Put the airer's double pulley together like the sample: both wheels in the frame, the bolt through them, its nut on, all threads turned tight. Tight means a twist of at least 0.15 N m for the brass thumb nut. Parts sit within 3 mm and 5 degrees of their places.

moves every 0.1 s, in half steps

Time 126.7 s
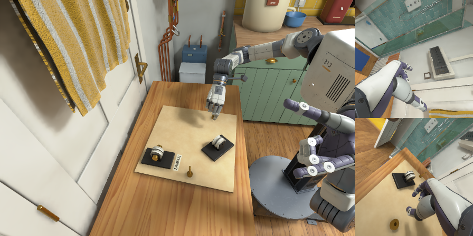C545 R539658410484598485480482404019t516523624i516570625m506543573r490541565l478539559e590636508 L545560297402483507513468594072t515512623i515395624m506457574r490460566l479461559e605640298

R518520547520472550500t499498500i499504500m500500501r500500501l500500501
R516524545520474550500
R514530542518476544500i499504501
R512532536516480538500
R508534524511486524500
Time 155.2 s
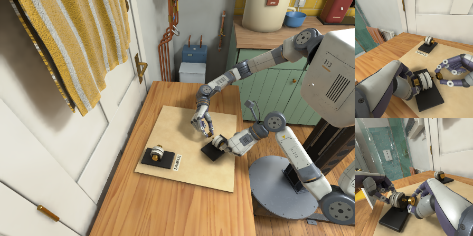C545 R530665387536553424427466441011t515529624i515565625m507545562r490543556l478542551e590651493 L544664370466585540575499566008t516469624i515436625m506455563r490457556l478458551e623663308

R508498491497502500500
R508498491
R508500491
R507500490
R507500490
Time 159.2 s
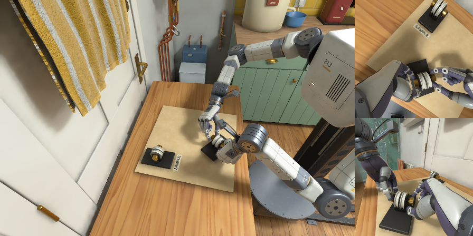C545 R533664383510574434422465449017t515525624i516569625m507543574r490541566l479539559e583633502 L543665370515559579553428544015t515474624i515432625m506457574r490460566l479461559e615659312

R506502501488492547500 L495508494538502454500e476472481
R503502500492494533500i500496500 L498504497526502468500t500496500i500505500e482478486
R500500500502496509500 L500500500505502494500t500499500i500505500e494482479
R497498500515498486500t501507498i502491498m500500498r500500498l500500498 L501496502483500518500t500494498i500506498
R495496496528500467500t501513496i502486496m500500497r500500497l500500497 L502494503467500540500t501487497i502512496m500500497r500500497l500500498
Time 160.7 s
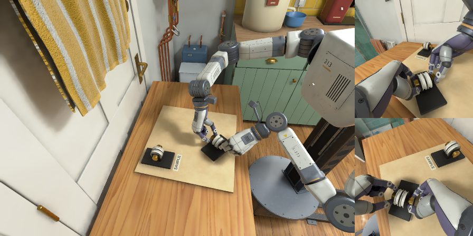C545 R533665383566574486433550446009t515530624i515564625m507544565r490541557l479541552e560615473 L543664370453584528576522561008t516470624i516437625m506457565r490459558l479460553e620656301

R494508495541500454500 L508506507453500558500m500499498r499499498
R495508496541500454500 L506508505453500558500e509510506
R495510496539500456500t502512497i502488497m500501499r500501499l500501500 L506508505454500555500t500487496i502513496r500499499l500499499e504506505
R495508496533500460500t501504499i501496499m499500500r500500499l500501500 L504506505460500547500t500496499i501504499r500500501l500499500e501504504
R496506498526500471500t500499500i500501500m500499500r500499500l500499500 L502506503470500537500t500501500i500499500m500501501r501501501l500500501
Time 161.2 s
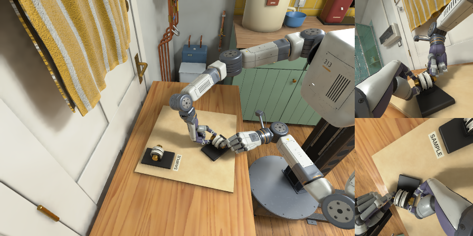C545 R532665382590543506461586468011t515529624i515564625m507545563r490542556l478542551e558612444 L544664371418558500552574542009t516471624i516437626m506456563r490458556l478458551e622658302

R500504500514498485500t500497500i500503500r500499501l500499500 L501504502484500522500t500503500i500497500l500501501
Ri500503500 Lt500504500i500497500
hold
Rm500500501r500500501l501500501 Lt500501500i500498500m500500502r500500502l501500501
Rt500499500i500501500m500500506r500500502l501500503 Lm500500506r500502503l501501504
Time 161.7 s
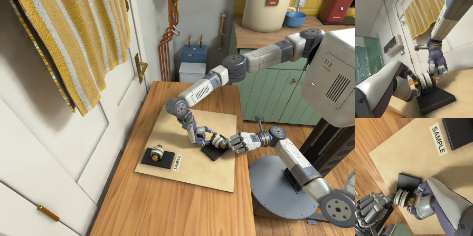C545 R532665382593537509467590473015t515526624i515567625m507544563r490541557l478541551e559612435 L544664371413549496545582536015t515475624i516433626m506457564r491459558l478459553e622659302

Rr500501504l501499503 Lr499501502
Rm499500506r500500504l500499502 Lm500500504r499500502l500501503
Rm499500502r500500504l501498503 L499500498i499500500m500500502r500500502l500501502
Rm500500502r500500502l501498503 Lm500500502r500500502l500500502
Rm500500502r500500502 Lm500500502r500500502
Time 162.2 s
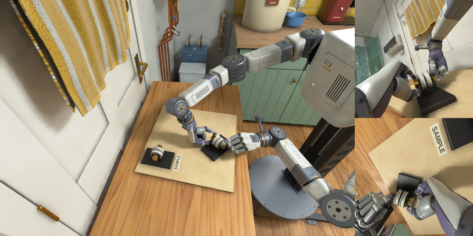C545 R532666382593537509467590473016t515525624i515569625m506543570r490541563l479538556e559612435 L544664371413549496545582536015t515475624i515432626m507457571r490460562l478461557e622659302

Rr500500502l500500502 Lm500500502r500500502l500500502
Rm500500502 Lm500500502r500500502
Rm500500502r500500502 Lm500500502r500500502
R500500500496500505500m500500502r500499501l500501501 L500500500505500494500m500499502r500500502
R500498500488500514500r500499501 L499498498516500481500
R500496503478502527500 L495494496528500467500r500499501e496494495
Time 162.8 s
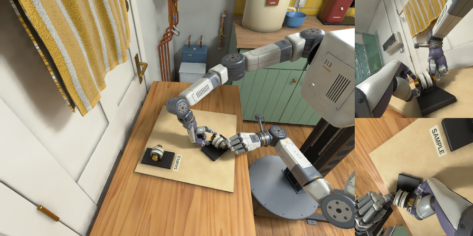C545 R532666382591541508463588470016t515525624i515569625m506543574r490540566l479539559e558612440 L544665370416554499549577540015t515475624i515432626m507456574r490460566l478461559e623659302

R504492505469502538500 L494492495538500454500
R505492506464500545500e501500632 L492492493543500448500
R506492505460500547500e510502623 L494494495545500444500
R507494502459500546500e518508611 L492494493547500442500
R508494504459500546500 L491496494547500442500
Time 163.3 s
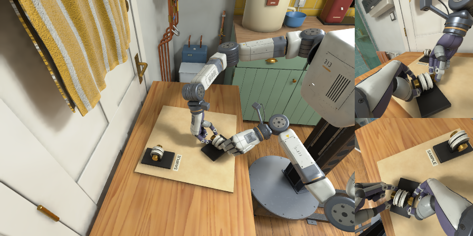C545 R532665383569571490435556448016t515525624i515569625m506543574r490540566l479539559e559613470 L543664370447582524574530560016t515475624i515432626m507456574r490460566l478461559e621657301

R508494504460500547500 L491498494547500442500
R509496506460500547500 L492502493547500442500e484490502
R508496504460500547500 L492504493547500442500e484490502
R509500506459500546500 L491504492547500442500
R508500504459500546500 L492506493547500442500
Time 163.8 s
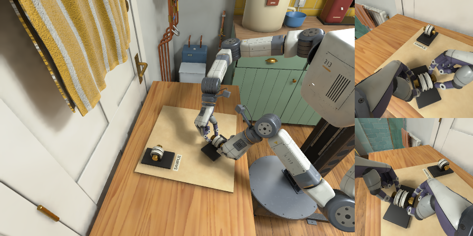C545 R533665383535586463422505437016t515525624i515569625m506543574r490540566l479539559e569619492 L542665369490581558573466560016t515475624i515432626m507456574r490460566l478461559e617655302

R508502507460500547500 L494506495548502444500
R506502505460500547500 L494506495548500444500
R506502505461500544500 L494508495546500445500
R508502504464500542500t500504500i499496500 L495508496542500449500t499495500i500506500
R505504504469500536500 L498508497535500456500
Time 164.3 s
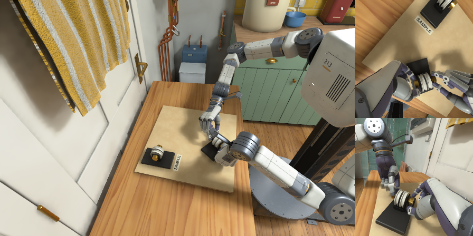C545 R534664383502577436431454444015t515526624i515568625m506543574r490540566l479539559e582631503 L542665369522548585543417535014t515474624i515433626m507456574r490460566l478461559e613655307

Rt500504500i500495500 L500504500517500480500t500495500i501506500
R499500498504500495500t500504500i501495500 L501500502495500506500t500499499i500502499
R496498495521500474500t500499500i500499500 L504496502474500529500t501493498i501508498m500500499r500500499
R494498495531500462500t501506499i501493498m500500499r500500499 L504494502461500544500t501486496i502514495m500500497r500500497l501500497
R491498494536500455500t502513497i502487496m500500497r500500497l500500498 L505492504455500554500t502481494i503517494
